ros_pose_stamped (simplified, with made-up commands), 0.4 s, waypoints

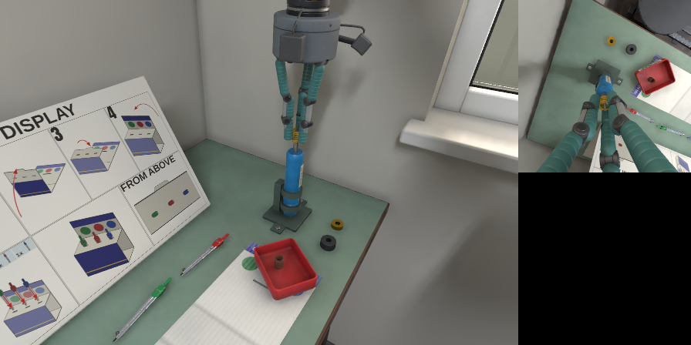R 554 -225 982, 0 0 -100, -93 36 0, 15. Base. Camera 323 268 1258, 44 -70 -56, -84 -54 2
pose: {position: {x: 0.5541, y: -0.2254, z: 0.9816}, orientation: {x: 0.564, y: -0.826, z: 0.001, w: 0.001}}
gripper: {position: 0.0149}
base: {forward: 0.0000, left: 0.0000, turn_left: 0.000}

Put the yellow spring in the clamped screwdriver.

pose: {position: {x: 0.5542, y: -0.2255, z: 0.9722}, orientation: {x: 0.564, y: -0.826, z: 0.001, w: 0.001}}
gripper: {position: 0.0055}
base: {forward: 0.0000, left: 0.0001, turn_left: 0.000}
